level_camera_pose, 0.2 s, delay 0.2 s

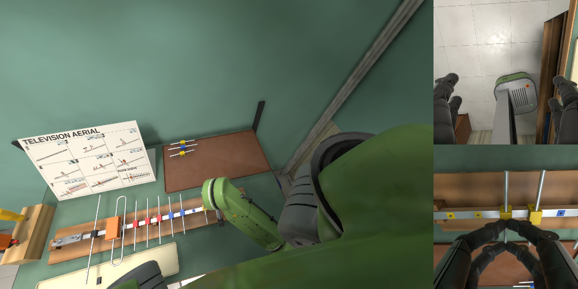R -9 681 209, -6 97 24, -97 0 -23, 0, tips 18 -5 147, 18 8 147, -18 6 147, -18 -7 146. L -485 628 -310, 0 100 0, -15 0 99, 126, tips 18 74 147, 18 -74 147, -18 -74 147, -18 74 147. Base. Head -25 55. Camera 763, 0 82 57, 100 0 0
R498670302494597524403500477000t500500500i500500500m500500500r500500500 L379657172500600500485500599126t500500500i500500500m500500500r500500500 B500500500 E500500

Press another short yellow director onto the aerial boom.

R498673302t500513493i500482490m500482490r500517491
